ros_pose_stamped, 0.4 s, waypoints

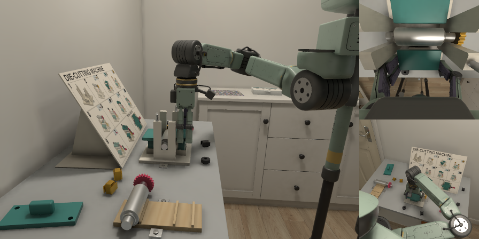R 590 17 855, 0 0 -100, 15 -99 0, 89. Base. Camera 444 753 1118, 21 -94 -28, -97 -22 2
pose: {position: {x: 0.5897, y: 0.0168, z: 0.8546}, orientation: {x: -0.997, y: -0.073, z: 0.001, w: 0.000}}
gripper: {position: 0.0892}
base: {forward: 0.0000, left: 0.0000, turn_left: 0.000}

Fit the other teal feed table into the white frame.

pose: {position: {x: 0.5897, y: 0.0168, z: 0.8506}, orientation: {x: -0.997, y: -0.073, z: 0.001, w: 0.001}}
gripper: {position: 0.0804}
